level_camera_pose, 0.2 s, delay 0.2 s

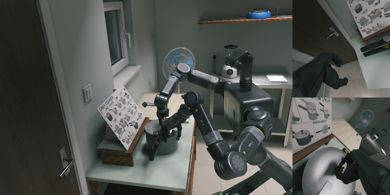R 42 728 1339, 1 100 0, 7 0 100, 11, tips 17 29 124, 15 65 125, 7 45 62, -11 43 56, -22 42 50. L 76 608 956, 1 100 0, 100 -1 4, 44, tips 15 -17 124, 24 -76 125, 6 -77 126, -10 -41 66, -21 -39 60. Base. Camera 911, -3 38 92, 100 7 0
R510682585501600500507500600011t500500500i500500500m500500500r500500500l500500500 L519652489501600500600499504044t500500500i500500500m500500500r500500500l500500500 B500500500

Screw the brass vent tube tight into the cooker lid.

R511682585500600500447500585017t500497500i500504500m500500501l501500500 Lm500501500
